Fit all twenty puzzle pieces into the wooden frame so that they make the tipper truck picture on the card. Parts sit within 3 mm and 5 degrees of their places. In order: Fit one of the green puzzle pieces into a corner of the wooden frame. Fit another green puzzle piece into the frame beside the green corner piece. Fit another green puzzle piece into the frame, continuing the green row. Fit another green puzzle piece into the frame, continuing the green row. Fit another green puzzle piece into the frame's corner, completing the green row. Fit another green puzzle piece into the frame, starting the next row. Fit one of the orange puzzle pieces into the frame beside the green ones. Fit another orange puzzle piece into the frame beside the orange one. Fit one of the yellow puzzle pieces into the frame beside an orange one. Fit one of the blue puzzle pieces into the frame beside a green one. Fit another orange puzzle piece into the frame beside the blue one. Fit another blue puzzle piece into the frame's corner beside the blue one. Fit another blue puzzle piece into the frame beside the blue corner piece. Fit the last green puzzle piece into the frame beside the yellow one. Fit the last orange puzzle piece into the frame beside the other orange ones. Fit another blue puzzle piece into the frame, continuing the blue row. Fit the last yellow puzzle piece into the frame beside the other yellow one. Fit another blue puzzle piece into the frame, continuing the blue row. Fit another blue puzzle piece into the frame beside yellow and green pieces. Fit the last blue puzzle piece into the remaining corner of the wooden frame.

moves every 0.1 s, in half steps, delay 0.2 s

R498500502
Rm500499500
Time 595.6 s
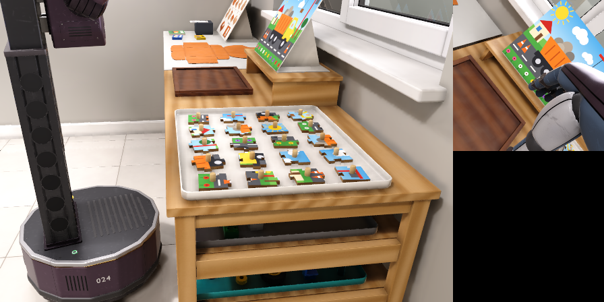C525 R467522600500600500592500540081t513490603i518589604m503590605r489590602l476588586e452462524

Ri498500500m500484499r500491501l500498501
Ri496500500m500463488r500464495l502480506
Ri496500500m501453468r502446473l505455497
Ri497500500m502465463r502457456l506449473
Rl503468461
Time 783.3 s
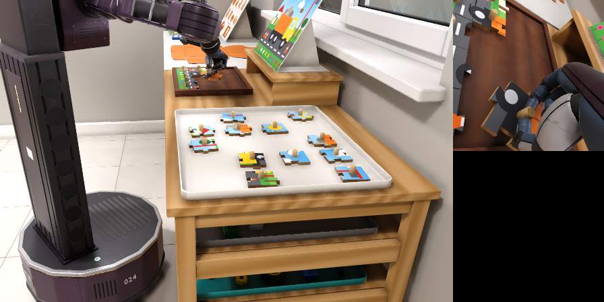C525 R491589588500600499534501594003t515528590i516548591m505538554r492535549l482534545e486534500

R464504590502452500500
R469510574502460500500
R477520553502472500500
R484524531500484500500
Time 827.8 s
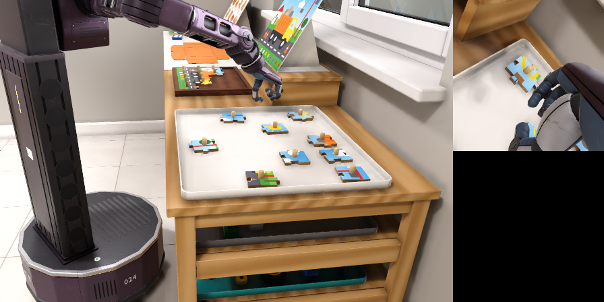C525 R533589511500600500596500528012t515522591i515557592m506537562r492534555l482533550e458520471

R515526459500524500500
R507526476500514498500
R502518492
R500506500498502500500
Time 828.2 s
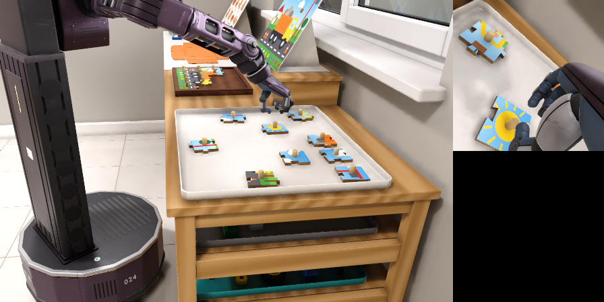C525 R537593499500600500600500505012t515522591i515557592m506537562r492534555l482533550e458520471

hold
hold
hold
hold
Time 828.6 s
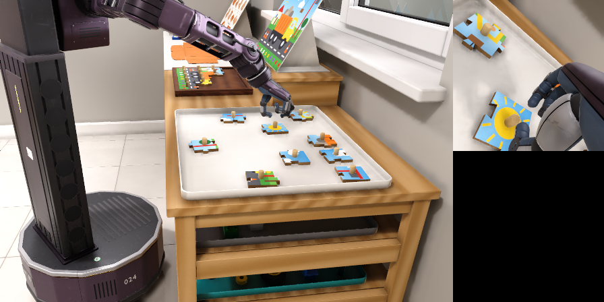C525 R537595498500600500600500504012t515522591i515557592m506537562r492534555l482533550e459521471

hold
R500500504
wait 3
R500510502
R502520500502500500500i500499500
R502528500t500503499i500497499m500500499r500500499
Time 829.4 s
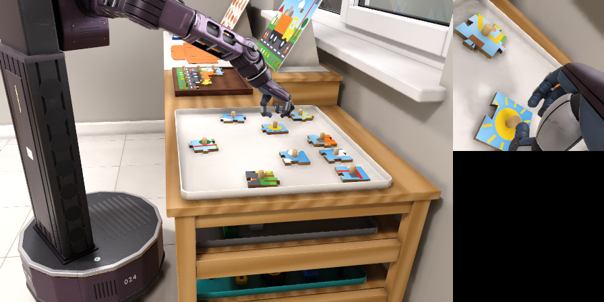C525 R537595498500600499600500504012t515522591i515557592m506537562r492534555l482533550e459521471

R500530502t500505500i500495500m499500500r500499500
R498522504i501495500
R500512502i501495500m500500501r500500501
Ri501495500
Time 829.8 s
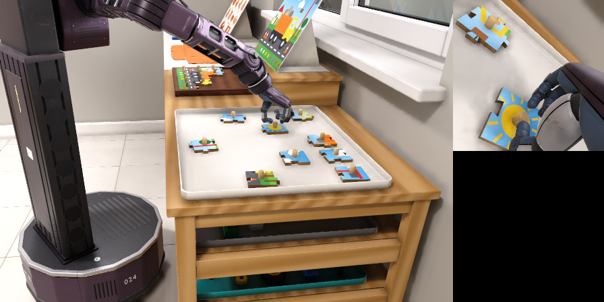C525 R537600498500600501600500504009t515524590i515554591m505537562r492534555l482532550e461522473

Rt500501500i500495500
Rt500498500i499500500
Rt500501498i500498498m500500499r500500498
R498500502t501503498i501497498m500500497l501500498
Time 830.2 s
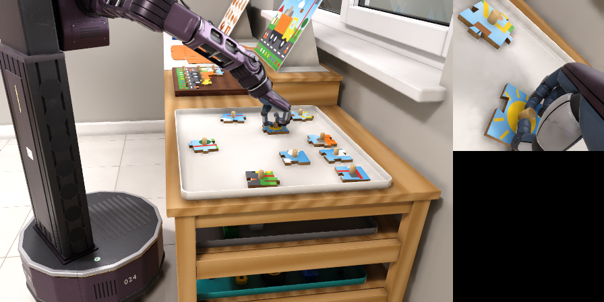C525 R538602498500600500600500504004t515527591i515549592m505537562r492534556l482532550e462522473

R498490502t501504498i501495498r500500497
R498470502t500504499m500500497l501500498
R495452512500496500500m500500497r500500498l500500498
R486440531500492500500r500500498l500500498e479496487
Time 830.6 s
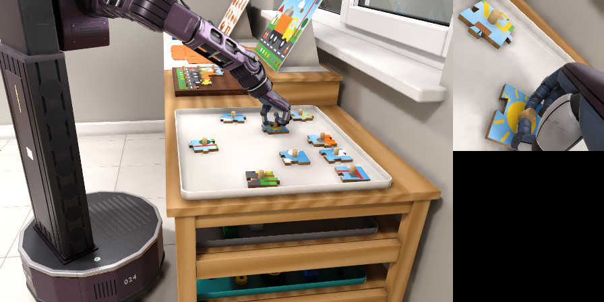C525 R538601498500600500600500504003t515527590i516548591m505537560r492534554l483532548e462522473

R476446559500484500500t501504499m500500497r500500498l500500498
R467464586500474500500r500500498l500501498
R459484606500468500500
R459494614500468500500m500501498r500501498
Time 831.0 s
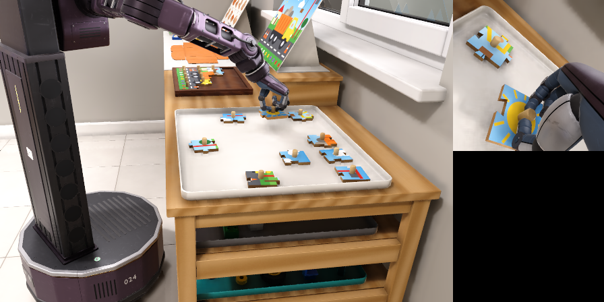C525 R535591504500600500600500509003t514527590i516548591m506537557r492533551l482533546e457521471

R459498614500468500500
R461500616500466502500
R463500614500466502500
R465502616500466500500
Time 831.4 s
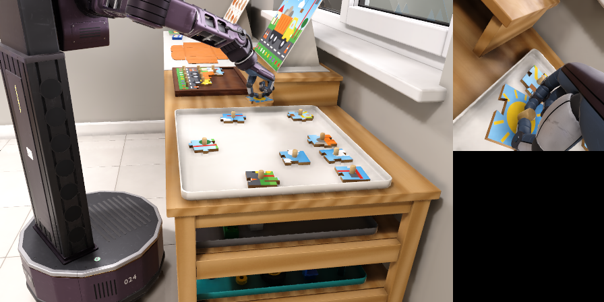C525 R527589525500600500595500531003t515527590i516548591m506538554r492534549l482534545e461521473

R467502616500468500500r500501499l500501499
R467500618502466500500
R469500616502466502500
R471500616500466500500
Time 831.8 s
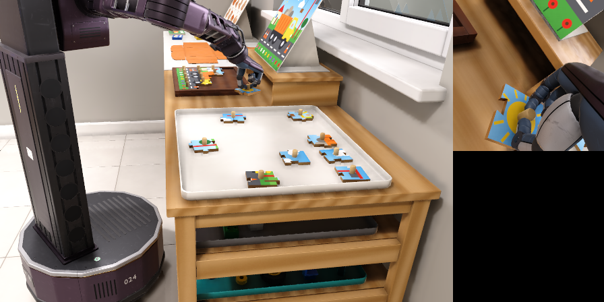C525 R520589548500600500585500552003t515527590i516548591m506538554r492535549l482534544e470523480

R475500617500468500500
R475500619500466500500
R477498617502466500500e551508581
R477498619502466500500e547506587
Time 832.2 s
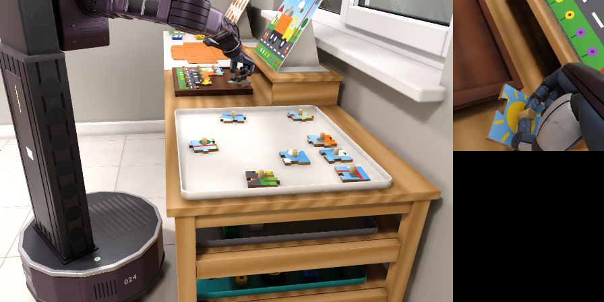C525 R514589572500600500571500571003t515527590i516548591m506538554r492535548l482534544e481527492

R481498617500468500500e542506595
R481502617500468500500
R483498619502468500500
R485498617502468500500
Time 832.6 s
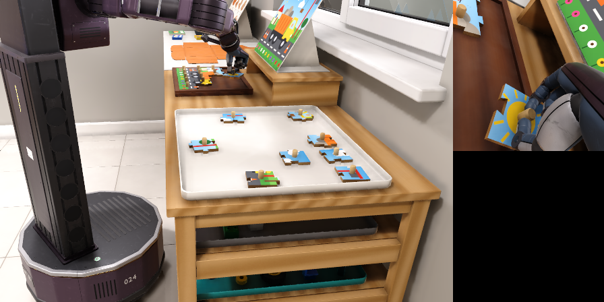C525 R510589595499600499552501585003t515527590i516548591m506538554r492535548l482534544e491530510

R487498619500466498500
R489498618500466498500
R489498616502468500500
R491500612502470500500
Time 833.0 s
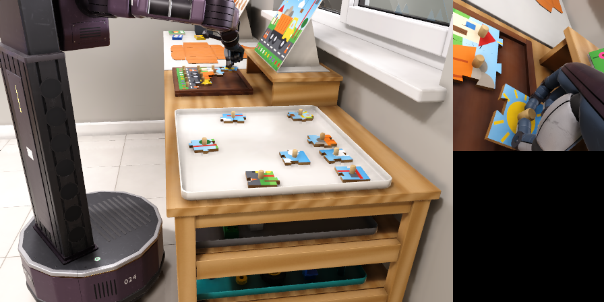C525 R507590619499600499531501595003t515527590i516548591m506538554r492535548l482534544e496531532

R492504598502474498500
R495510584502476498500
R496518558500484498500
R498524536500490500500
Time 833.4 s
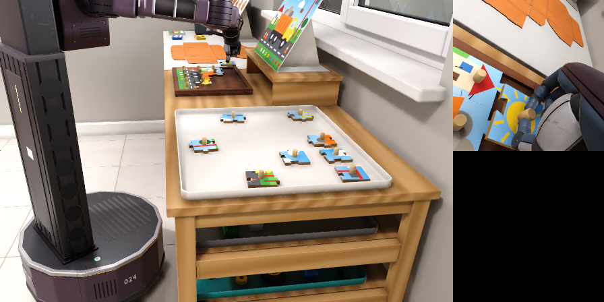C525 R505590642499600499510501599003t515527590i516548591m506538554r492535548l482534544e494534554

R499522516
hold
hold
hold
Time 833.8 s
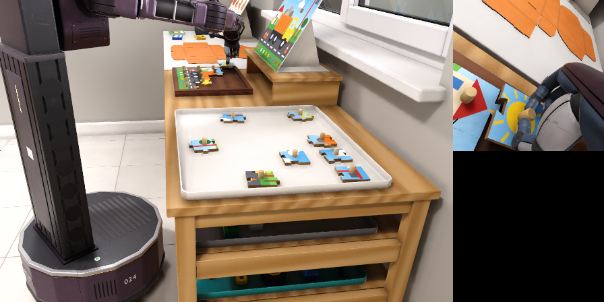C525 R504594651499600499502501600003t515527590i516548591m506538554r492535548l482534544e490538564

hold
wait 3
R498498498e502492498
hold
hold
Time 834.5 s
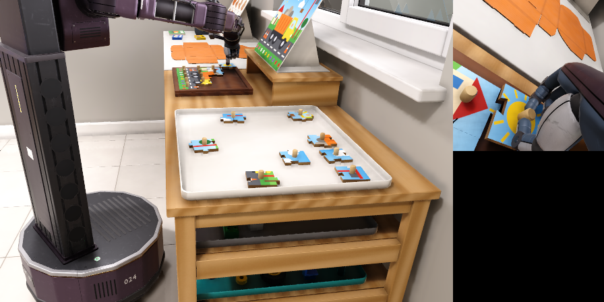C525 R505595651499600500502500600003t515527590i516548591m506538554r492535548l482534544e490538564

hold
R498502500502506496500
R498506500504512496500
R498508500504510496500
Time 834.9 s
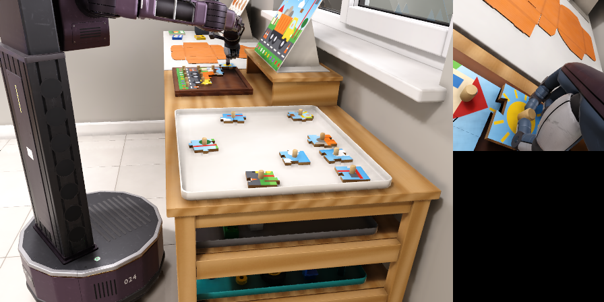C525 R505595650499600500502500600003t515527590i516548591m506538554r492535548l482534544e490537564

R496510502
R498510502
R498510500
R498506500
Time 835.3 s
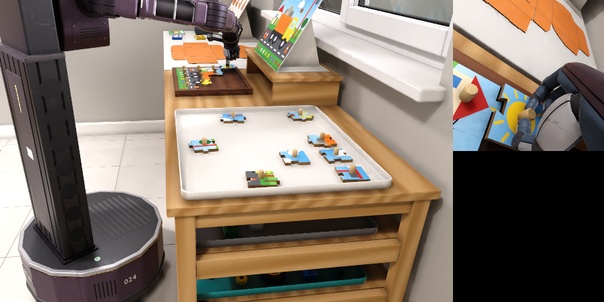C525 R505596650501600502508498600003t515527590i516548591m506538554r492535548l482534544e491537563

hold
hold
hold
R498502500
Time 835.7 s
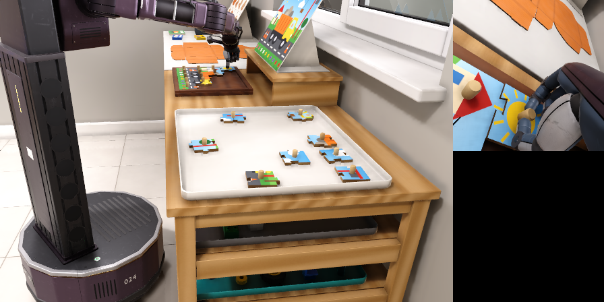C525 R505598650501600502508498600003t515527590i516548591m506538554r492535548l482534544e490538563

R498506502i500497499
Rt500501500i500499500
Rt500499500i500501500
Rt500497500i500503500
Rt500495500i500505500
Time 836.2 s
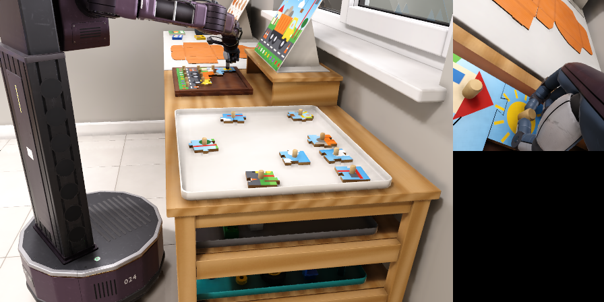C525 R505599651501600502507498600004t515527591i515548592m506538554r492535548l482534544e490539564

Rt500493501i499508500m500499504r500500502l500499503
Rt500498500m500500505r500499503
Rm500500505
Rm500500504r500498503l501499503
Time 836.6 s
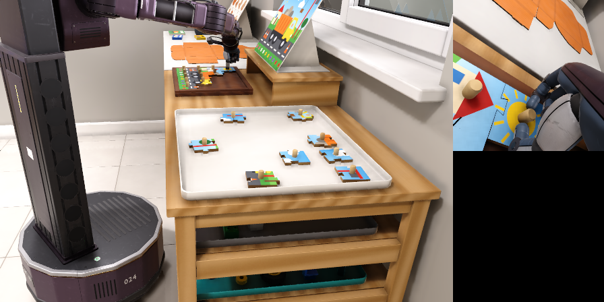C525 R505599651501600502507498600013t515520591i515555592m506537556r492535549l482534545e490539564

Rm500499503r500498503
R498496500
R498486500m500500502r500500502l500500501
R498474500l500500501
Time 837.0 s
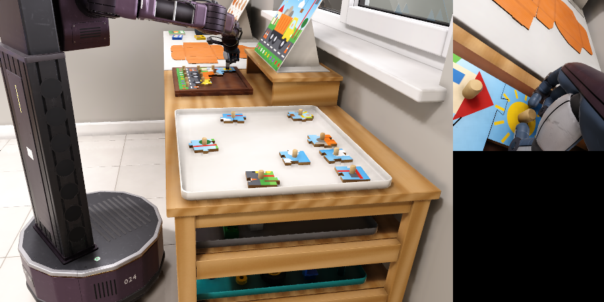C525 R505599651501600502507498600013t515522590i514557592m506537561r492533553l483533548e490539564

R498462500l500500501
R496454500r500501501l500500501
R496462500
R498472500
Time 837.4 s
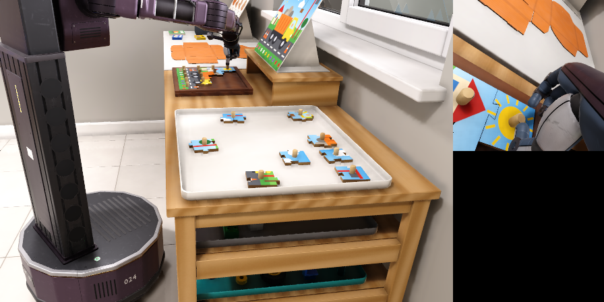C525 R505593651501600502508498600013t515522590i514557592m506537563r492533555l482533550e491537563

R498486500
hold
hold
hold
